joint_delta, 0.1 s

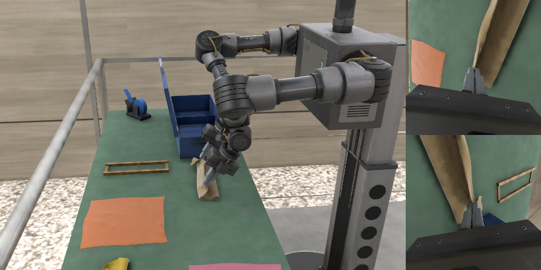R joints 91 3 -128 116 -71 -42 116, 483 -119 61, 51 -6 -86, 86 2 51, 1. L joints 89 6 -126 113 -55 -46 102, 492 61 55, 51 -14 -85, -86 -4 -51, 1. Torso joints 778. Base. Camera 637 1274 786, -10 -91 -41, -99 11 0

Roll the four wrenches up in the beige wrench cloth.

R486472479515462460573499 L486492488518486442531499 B500500500
